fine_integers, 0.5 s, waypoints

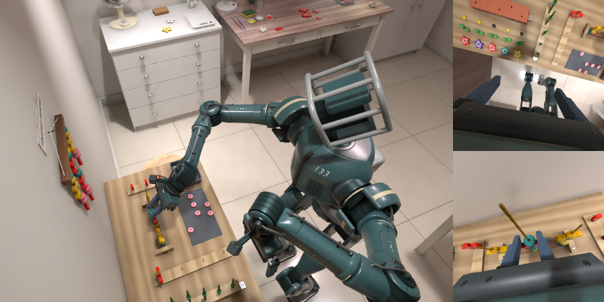R 637 -173 128, 70 -1 -71, -2 -100 -1, 31. L 416 206 369, 0 0 -100, 0 -100 0, 110. Base. Camera 633 484 1165, -27 -59 -76, -91 40 0
63655,-17298,12777,-29025,341,-11956,3126,41574,20646,36862,-31403,-34,25,11000,0,0,0

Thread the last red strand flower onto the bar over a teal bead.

59896,-15106,12562,-29015,287,-12027,6826,41532,20660,36856,-31421,-29,-9,11000,-20,11,1
